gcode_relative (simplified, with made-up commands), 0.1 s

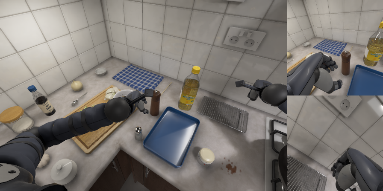R 713 -310 185, 32 -9 -94, 91 -25 34, 0, tips 21 44 80, 18 47 124, 6 44 74, -10 40 66, -22 39 60. L 500 142 178, 33 -41 -85, -85 -52 -8, 36, tips 15 -21 124, 21 -72 126, 4 -72 125, -13 -72 122, -27 -75 109. Base. Head 18 45. Camera 127 25 637, 67 22 -71, 32 -95 0

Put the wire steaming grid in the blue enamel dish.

T1 G91 G1 X13.1 Y-1.4 Z-6.3 A-0.1 B0.4 C-0.7 S0.0
T2 G91 G1 X-0.6 Y-17.8 Z3.2 A2.2 B-1.5 C-3.2 S36.0
